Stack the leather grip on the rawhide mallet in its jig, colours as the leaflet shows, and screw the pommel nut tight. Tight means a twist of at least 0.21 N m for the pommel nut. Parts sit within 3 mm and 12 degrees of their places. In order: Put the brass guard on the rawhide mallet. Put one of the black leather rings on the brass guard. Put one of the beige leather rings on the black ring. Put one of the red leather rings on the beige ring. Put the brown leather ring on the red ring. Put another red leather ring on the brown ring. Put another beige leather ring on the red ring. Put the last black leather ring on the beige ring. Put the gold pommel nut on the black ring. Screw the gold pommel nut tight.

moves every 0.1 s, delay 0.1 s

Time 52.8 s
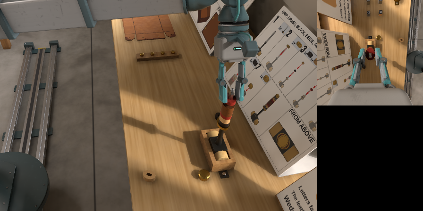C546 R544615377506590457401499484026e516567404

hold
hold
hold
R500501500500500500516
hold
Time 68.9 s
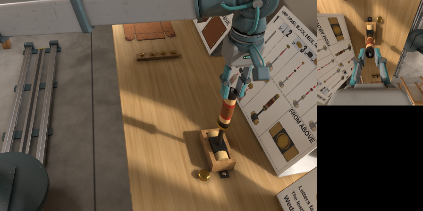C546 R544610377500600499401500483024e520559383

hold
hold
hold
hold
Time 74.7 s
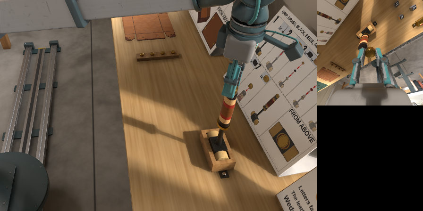C546 R542602373499600500455499411028e518551378

hold
R501500502
hold
hold
R500504500
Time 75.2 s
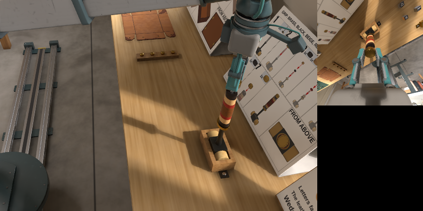C546 R544602377500600500456500410028e521551382

R500508500
R500511500
R500511500500504500500
R500507500500525500500
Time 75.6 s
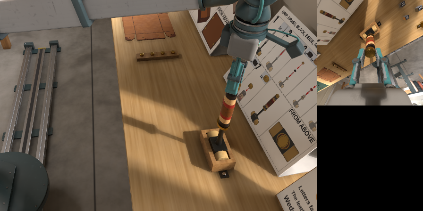C546 R544605377500600500455500411028e521553382

R500504500500548500500
R500501500500566500500
R500501500500573500500
R500501500500575500500
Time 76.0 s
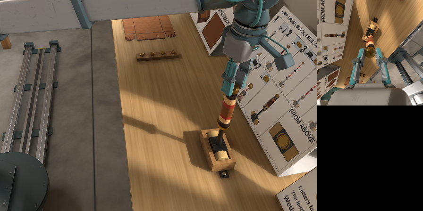C546 R544606377500600500415500448028e520555382

R500501500500575500500
R500501500500575500500
R500501500500575500500
R500501500500575500500
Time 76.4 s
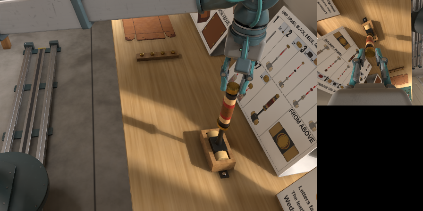C546 R544606377500600500406500534028e520555382

R500501500500575500500
R500501500500575500500
R500501500500576500500
R500501500500576500500
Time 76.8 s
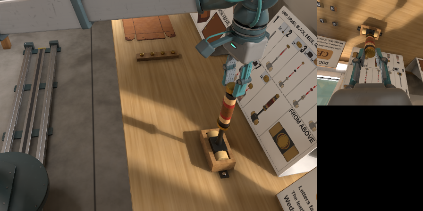C546 R544606377500600500457500590028e520555382

R500501500500575500500
R500501500500575500500
R500501500500575500500
R500501500500575500500
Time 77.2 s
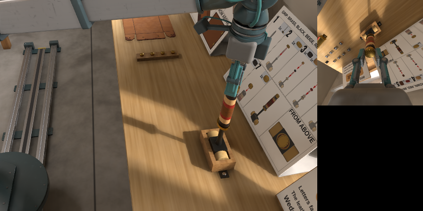C546 R544606377500600500554500584028e520555382

R500501500500575500500
R500501500500575500500
R500501500500575500500
R500501500500575500500
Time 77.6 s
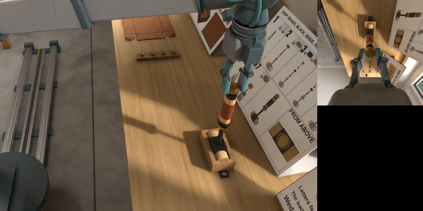C546 R544606377500600500598500522028e520555383

R500501500500575500500
R500501500500575500500
R500501500500576500500
R500501500500576500500
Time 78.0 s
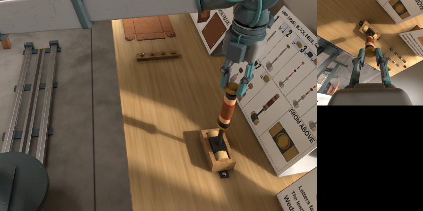C546 R544606377500600500570500429028e520555383

R500501500500571500500
R500501500500550500500
R500501500500526500500
hold
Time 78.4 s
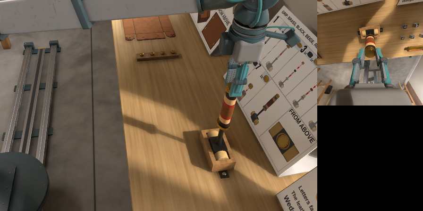C546 R544606377500600500503500400028e520555382

hold
hold
R500502500500500500510
hold
hold
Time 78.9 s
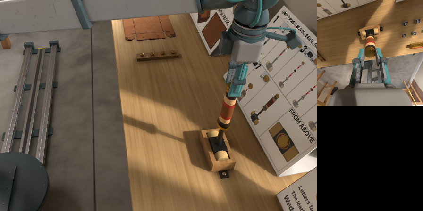C546 R544606377500600500499500400028e520555382

hold
R500499500500495500500
R500499500500475500500
R501500500500451500500
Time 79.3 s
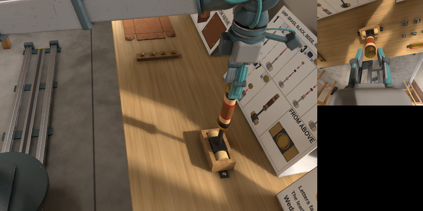C546 R544607377500600500500500400039e520555383

R500500500500434500500
R500500500501427500500
R500500500501425500500
R500500500500425500500
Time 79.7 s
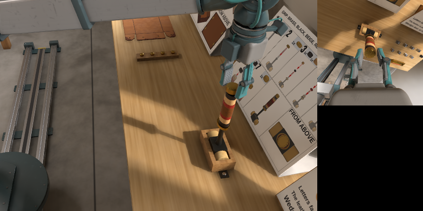C546 R544607377500600500562500422039e520555383

R500500500500425500500
R500500500500425500500
R500499500500425500500
R500500499500425500500
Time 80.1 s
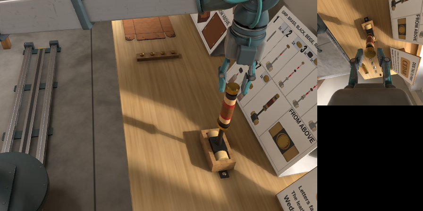C546 R544607377500600500599500488039e520555382

R500500500500425500500
R500500500500425500500
R500500500500425500500
R500499500500425500500
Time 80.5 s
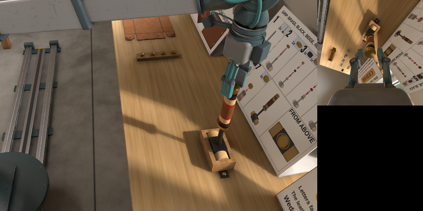C546 R544606377500600500571500570039e520555382

R500500500500425500500
R500500500500425500500
R500500500500425500500
R500500500500425500500
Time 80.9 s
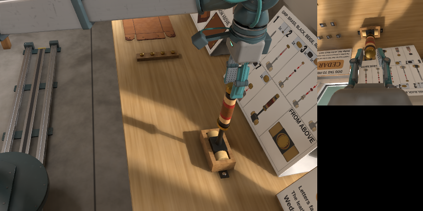C546 R544606377500600500489500599039e520555382

R500500500500425500500
R500500500500425500500
R500500500500425500500
R500500500500425500500
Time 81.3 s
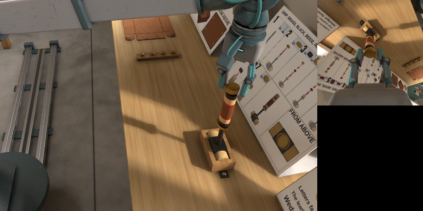C546 R544606377500600500410500544039e520555382

R500500500500425500500
R500499500500425500500
R500499500500425500500
R500500500500429500500
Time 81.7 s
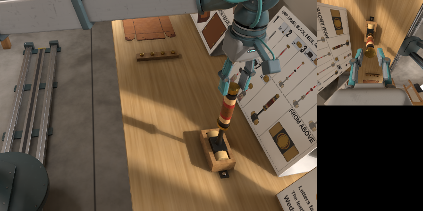C546 R544606377500600500409500458039e520555382

R500500500500449500500
hold
hold
hold
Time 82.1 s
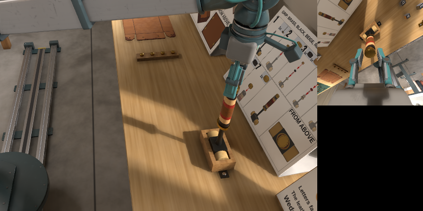C546 R544606377500600500455500411039e520555382

hold
R500500500500500500482
hold
hold
hold
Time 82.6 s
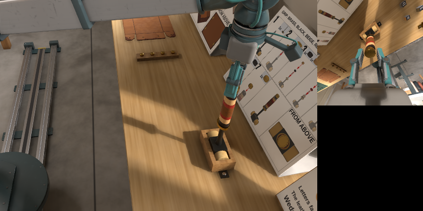C546 R544606377500600500456500410032e520555382

hold
hold
R500500500500504500500
R500500500500525500500
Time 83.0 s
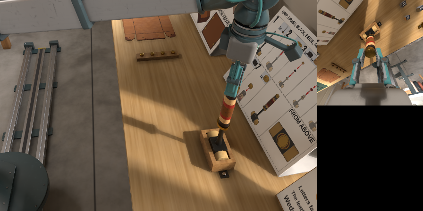C546 R544606377500600500456500410029e520555382

R500500500500549500500
R500500500500566500500
R500500500500573500500
R500500500500575500500
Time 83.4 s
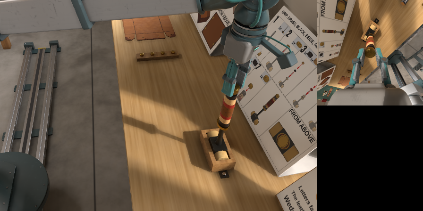C546 R544606377500600500421500439029e520555382

R500500500500575500500
R500500500500575500500
R500500500500575500500
R500500500500575500500
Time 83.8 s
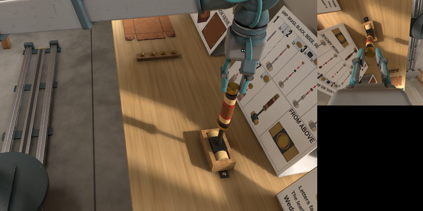C546 R544606377500600500401500512029e520555382

R500500500500575500500
R500500500500575500500
R500500500500575500500
R501500500500575500500
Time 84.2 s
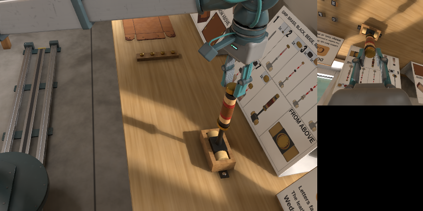C546 R544606377500600500447500585029e520555382

R501500500500575500500
R500500500500576500500
R500500500500576500500
R500500500500575500500
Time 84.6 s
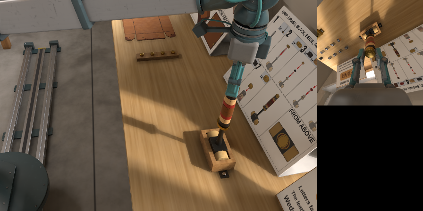C546 R544606377500600500534500594029e520555382

R500500500500575500500
R500500500500575500500
R500500500500575500500
R500500499500575500500
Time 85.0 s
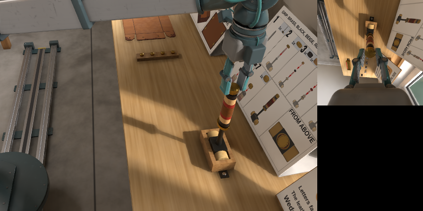C546 R544606377500600500595500532029e520555383

R500500499500575500500
R500500499500575500500
R500500500500575500500
R500501500500575500500
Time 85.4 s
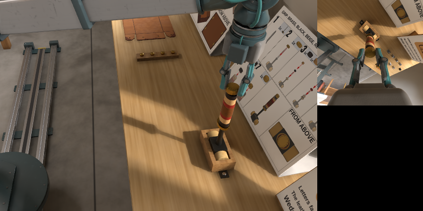C546 R544606377500600500584500446029e520555382

R500501500500571500500
R500500500500551500500
R500500500500527500500
hold
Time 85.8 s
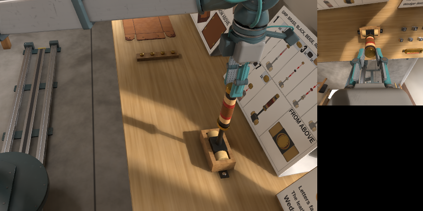C546 R544606377500600500507500400029e520555382

hold
hold
R500500500500500500510
R500500500500500500509
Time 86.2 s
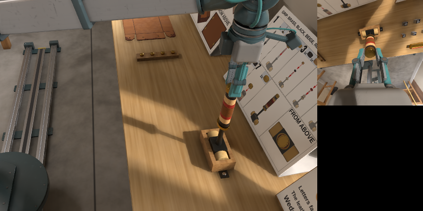C546 R544606377500600500499500400029e520555382

hold
hold
R500500500500496500500
R500500500500475500500
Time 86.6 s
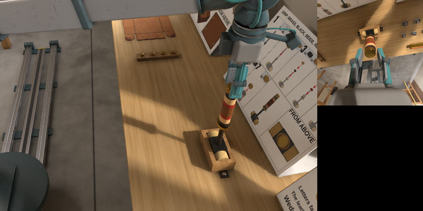C546 R544606377500600500499500400038e520555382

R500500500500451500500
R500500500500433500500
R500500500500427500500
R500500500500425500500
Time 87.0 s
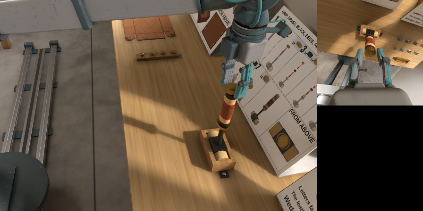C546 R544606377500600500553500415038e520555383

R500500500500425500500
R500500500500425500500
R500500500500425500500
R500500500500425500500
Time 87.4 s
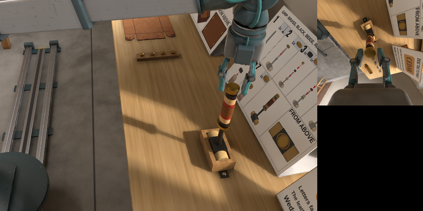C546 R544606377500600500599500489038e520555383

R500500500500425501500
R500500500500425501500
R500500500500425500500
R500500500500425500500
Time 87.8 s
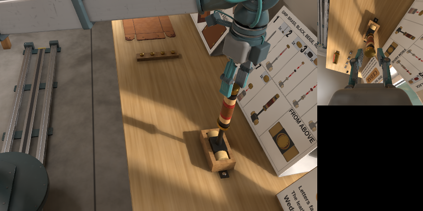C546 R544606377500600500571500570038e520555383

R500500500500425500500
R500500500500425500500
R500500500500425500500
R500500500500425500500
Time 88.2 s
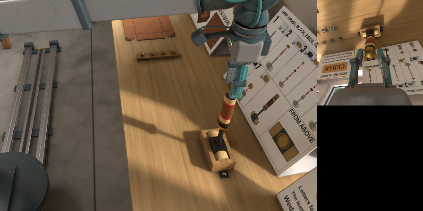C546 R544606377500600500489500599038e520555382

R500500500500425500500
R500500500500425500500
R500500500500425500500
R500500500500425500500
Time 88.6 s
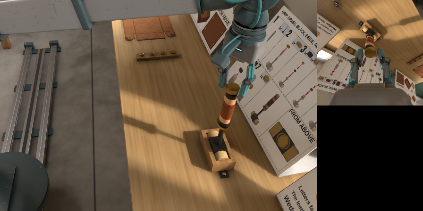C546 R544606377500600500416500554038e520555382

R500500500500425500500
R500500500500425500500
R500500500500425500500
R500500500500425500500
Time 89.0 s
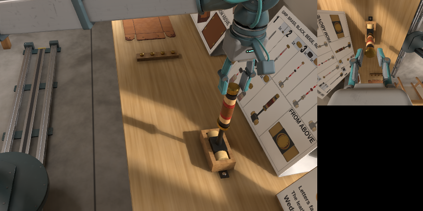C546 R544606377500600500402500478038e520555382

R500500500500429500500
R500500500500450500500
R500500500500474500500
hold
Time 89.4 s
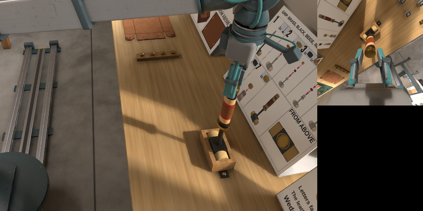C546 R544606377500600500449500414038e520555382

R500500500500498500500
hold
hold
R500500500500500500483
hold
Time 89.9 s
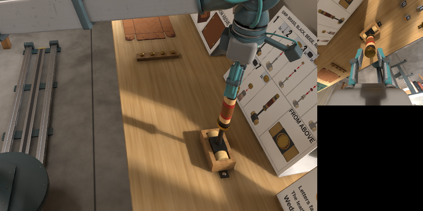C546 R544606377500600500456500410038e520555382

hold
hold
hold
hold
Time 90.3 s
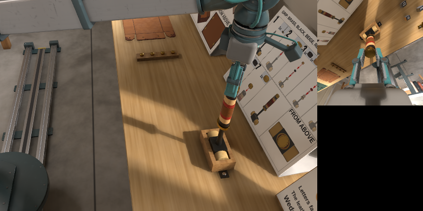C546 R544606377500600500456500410029e520555382

R500500500500504500500
R500500500500525500500
R500500500500549500490
R500500500500567500500
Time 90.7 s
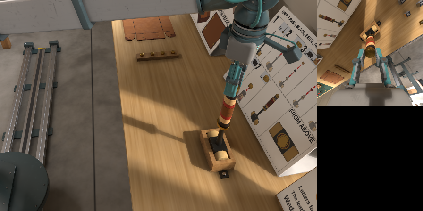C546 R544606377500600500449500414028e520555382

R500500500500573500500
R500500500500575500500
R500500500500575500500
R500500500500575500500
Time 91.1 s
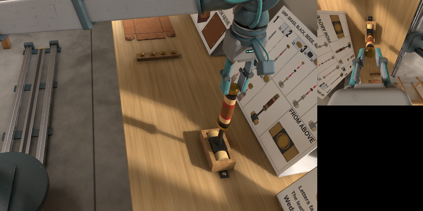C546 R544606377500600500401500490028e520555382

R500500500500575500500
R500500500500575500500
R500500500500575500500
R500500500500575500500
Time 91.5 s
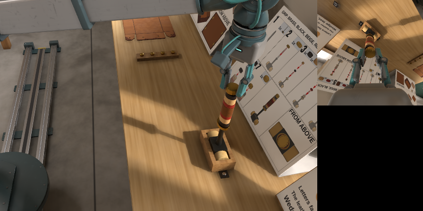C546 R544606377500600500430500571028e520555382

R500500500500575500500
R500500500500575500500
R500500500500575500500
R500500500500576500500
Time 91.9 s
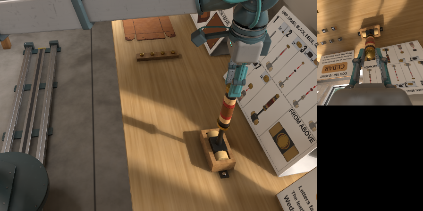C546 R544607377500600500512500599028e520555382

R500500500500576500500
R500500500500575500500
R500500500500575500500
R500500500500575500500
